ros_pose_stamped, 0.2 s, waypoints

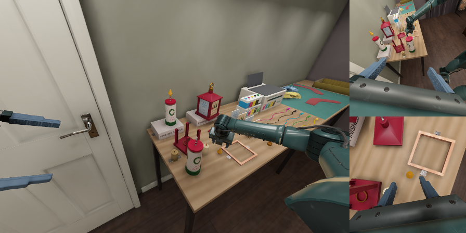R 517 -449 101, 25 -33 -91, -77 -64 2, 61. L 384 150 413, 24 -81 -54, -91 1 -42, 110. Base. Camera 113 -31 614, 79 -29 -54, -35 -94 0
right_pose: {position: {x: 0.5171, y: -0.4494, z: 0.1009}, orientation: {x: 0.886, y: -0.412, z: 0.187, w: 0.100}}
right_gripper: {position: 0.0608}
left_pose: {position: {x: 0.3840, y: 0.1501, z: 0.4133}, orientation: {x: 0.544, y: -0.689, z: 0.446, w: 0.176}}
left_gripper: {position: 0.1100}
base: {forward: 0.0000, left: 0.0000, turn_left: 0.000}

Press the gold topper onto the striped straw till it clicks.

right_pose: {position: {x: 0.5184, y: -0.4607, z: 0.0803}, orientation: {x: 0.866, y: -0.449, z: 0.190, w: 0.106}}
left_pose: {position: {x: 0.3840, y: 0.1502, z: 0.4133}, orientation: {x: 0.544, y: -0.689, z: 0.446, w: 0.176}}
base: {forward: 0.0000, left: 0.0002, turn_left: 0.000}
